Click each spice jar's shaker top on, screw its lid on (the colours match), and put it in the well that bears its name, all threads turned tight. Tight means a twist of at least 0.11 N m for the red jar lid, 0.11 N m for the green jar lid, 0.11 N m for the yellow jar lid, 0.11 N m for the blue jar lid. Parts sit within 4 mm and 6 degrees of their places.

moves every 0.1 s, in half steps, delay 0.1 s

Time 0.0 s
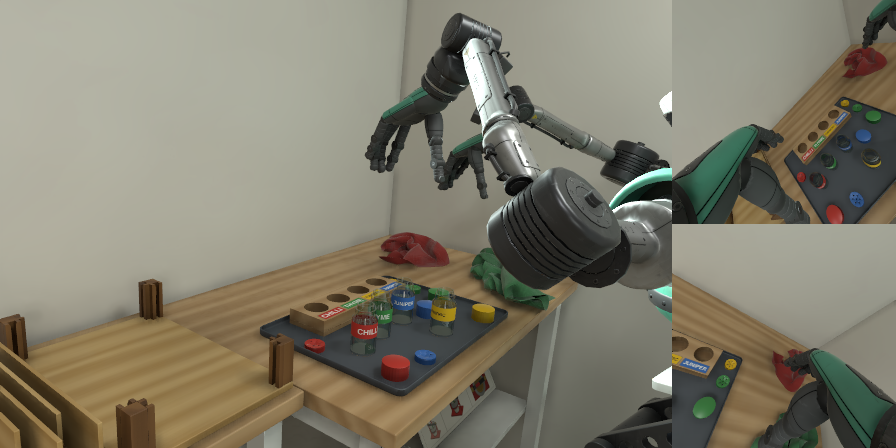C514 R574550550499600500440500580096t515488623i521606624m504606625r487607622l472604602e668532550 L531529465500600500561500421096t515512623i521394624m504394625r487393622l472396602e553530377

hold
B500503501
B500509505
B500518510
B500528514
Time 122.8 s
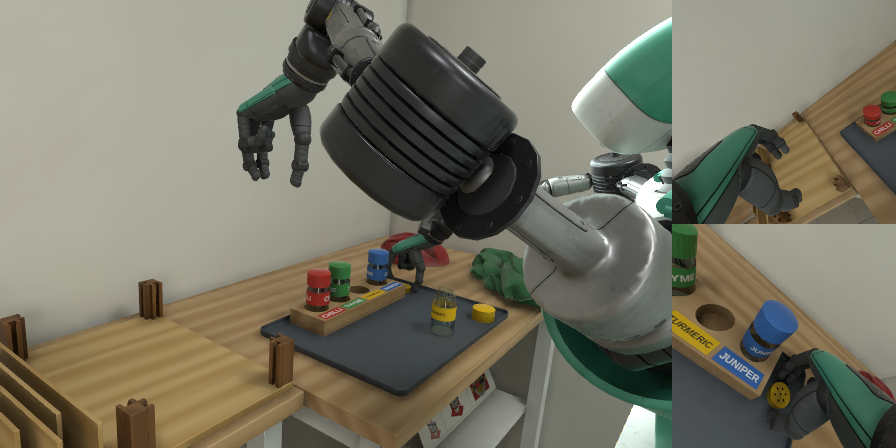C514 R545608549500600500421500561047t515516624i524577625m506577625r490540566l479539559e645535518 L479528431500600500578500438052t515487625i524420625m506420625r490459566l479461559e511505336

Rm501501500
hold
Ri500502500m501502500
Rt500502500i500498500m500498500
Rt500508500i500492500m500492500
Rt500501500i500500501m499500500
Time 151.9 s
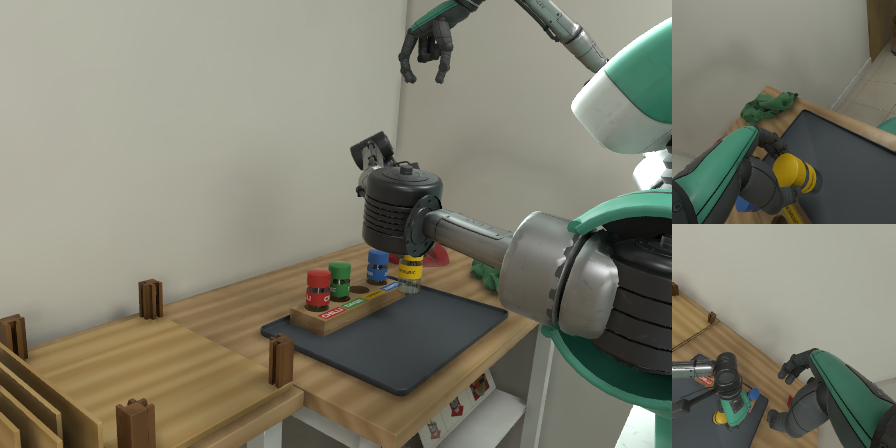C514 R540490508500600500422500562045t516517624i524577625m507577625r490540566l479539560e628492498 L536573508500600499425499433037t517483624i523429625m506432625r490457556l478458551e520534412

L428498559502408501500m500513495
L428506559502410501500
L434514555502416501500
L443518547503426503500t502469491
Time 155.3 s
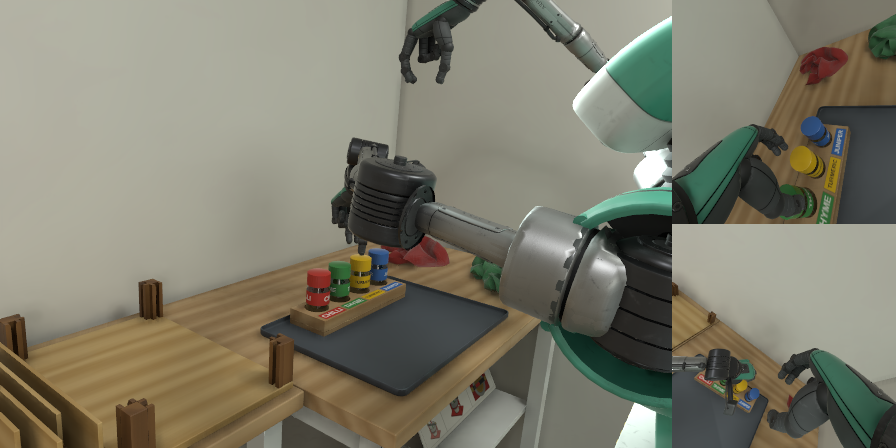C514 R540490508500600499422500562045t516517624i524577625m507577625r490540566l479539560e628492498 L511572512499600500520501402068t516495624i523412626m506412625r490460561l478461556e513529403

L480452390498484499500r500500502e446458396
L480454390498484499500r500500502l501500502e458464400
L482458397498484499500r500500502l500500502
L483460408498486499500r500500502
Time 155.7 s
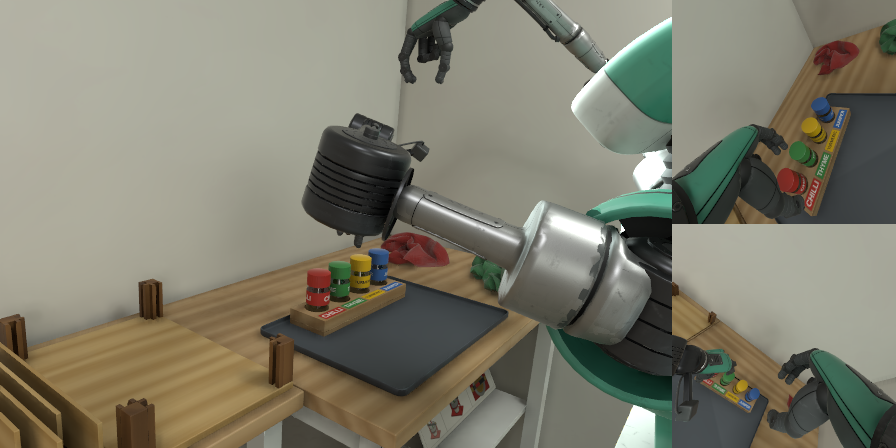C514 R540490508500600500422500562045t516517624i524577625m507577625r490540566l479539560e628492498 L507562489500600501531501405068t515495624i523412625m506412625r490460564l479461558e503521381

L486472429497490500500r500500502
L491480451l501500501
L495490475498498499500
L498496493498498499500
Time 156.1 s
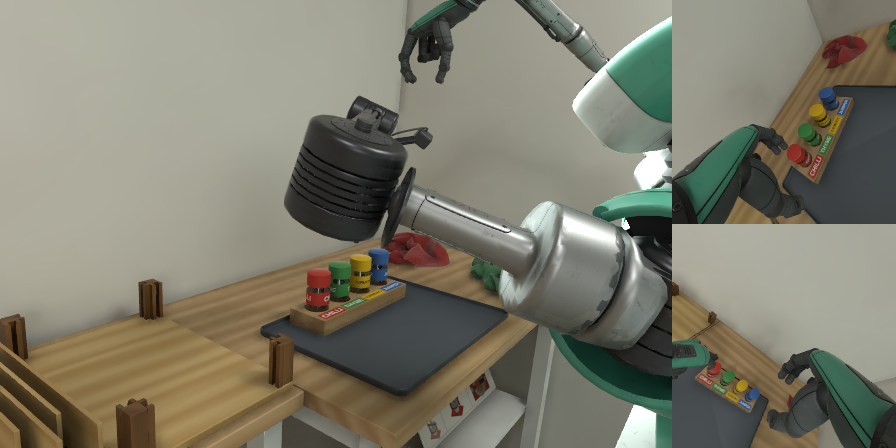C514 R540490508500600500422500562045t516517624i524577625m507577625r490540566l479539560e628492498 L505557477500600501536501407068t515495624i523412625m506412625r490460566l479461559e501519371

hold
hold
hold
hold
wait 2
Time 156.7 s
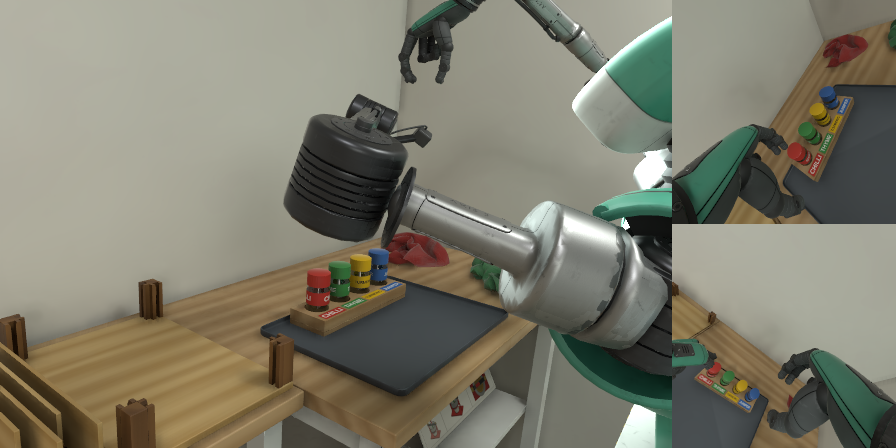C514 R540490508500600500422500562045t516517624i524577625m507577625r490540566l479539560e628492498 L505557477500600500536500407068t515495624i523412625m506412625r490460566l479461560e501519371

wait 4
L501500498500498500500
hold
hold
hold
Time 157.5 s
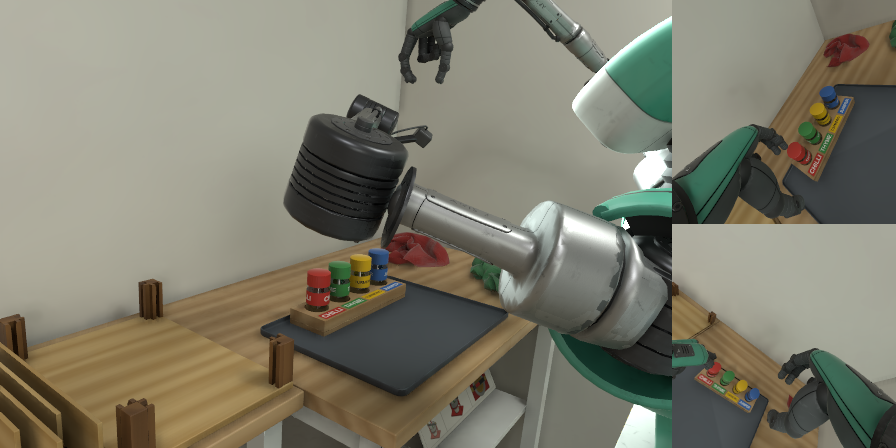C514 R540490508500600500422500562045t516517624i524577625m507577625r490540566l479539560e628492498 L505557477500600500537500407068t515495624i523412625m506412625r490460566l479461560e501519371

hold
hold
hold
hold
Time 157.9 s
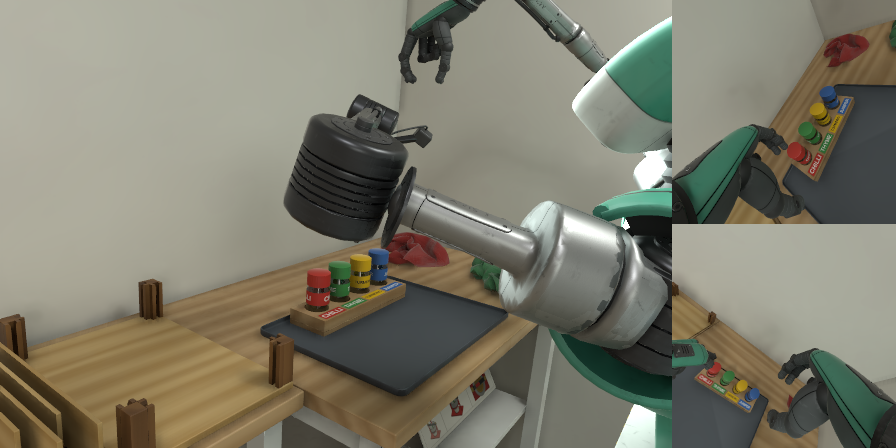C514 R540490508500600500422500562045t516517624i524577625m507577625r490540566l479539560e628492498 L505557477500600500537500407068t515495624i523412625m506412625r490460566l479461560e501519371

done
